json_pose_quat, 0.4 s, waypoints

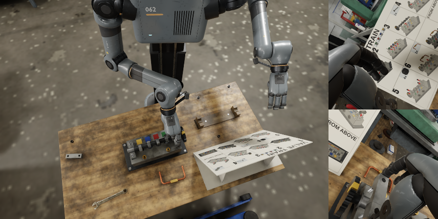R 435 20 969, 0 1 -100, 98 17 0, 52, tips 16 0 124, 28 92 127, 6 45 64, -14 43 56. L 318 458 1054, 25 24 -94, -96 21 -20, 46, tips 17 -16 123, 26 -78 124, 6 -78 125, -15 -78 121. Base. Camera 720 -25 1819, -43 0 -90, 1 100 0
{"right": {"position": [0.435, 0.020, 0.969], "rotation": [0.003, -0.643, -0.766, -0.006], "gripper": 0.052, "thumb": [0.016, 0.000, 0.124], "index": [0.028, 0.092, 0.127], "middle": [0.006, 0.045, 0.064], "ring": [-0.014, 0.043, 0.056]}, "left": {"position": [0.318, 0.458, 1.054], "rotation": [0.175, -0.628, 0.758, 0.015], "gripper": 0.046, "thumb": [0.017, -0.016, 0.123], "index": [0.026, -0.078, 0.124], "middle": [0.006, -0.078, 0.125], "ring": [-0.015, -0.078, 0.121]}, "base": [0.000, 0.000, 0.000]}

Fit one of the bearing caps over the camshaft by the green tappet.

{"right": {"position": [0.435, 0.021, 0.962], "rotation": [0.003, -0.649, -0.761, -0.005], "gripper": 0.036, "thumb": [0.018, 0.012, 0.125], "index": [0.027, 0.081, 0.128], "middle": [0.006, 0.045, 0.063], "ring": [-0.013, 0.043, 0.056]}, "left": {"position": [0.318, 0.457, 1.054], "gripper": 0.047, "thumb": [0.017, -0.015, 0.123], "index": [0.026, -0.077, 0.125]}}
